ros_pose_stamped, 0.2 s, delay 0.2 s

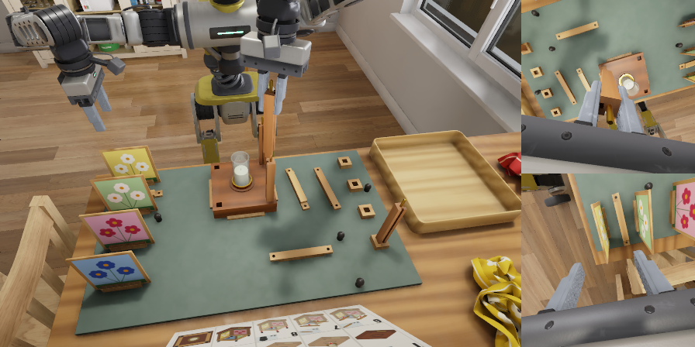R 369 -330 282, 0 0 -100, 100 -1 0, 65. L 524 44 382, 15 -9 -98, -50 -87 0, 19. Base. Camera 993 -46 732, -65 10 -75, 15 99 0
right_pose: {position: {x: 0.3694, y: -0.3303, z: 0.2824}, orientation: {x: 0.710, y: 0.705, z: 0.000, w: 0.000}}
right_gripper: {position: 0.0650}
left_pose: {position: {x: 0.5242, y: 0.0436, z: 0.3825}, orientation: {x: 0.962, y: -0.257, z: 0.085, w: 0.023}}
left_gripper: {position: 0.0194}
base: {forward: 0.0000, left: 0.0000, turn_left: 0.000}

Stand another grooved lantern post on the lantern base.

right_pose: {position: {x: 0.3693, y: -0.3302, z: 0.2824}, orientation: {x: 0.710, y: 0.705, z: 0.000, w: 0.000}}
left_pose: {position: {x: 0.5105, y: -0.0398, z: 0.3459}, orientation: {x: 0.992, y: -0.097, z: 0.086, w: 0.008}}
left_gripper: {position: 0.0000}
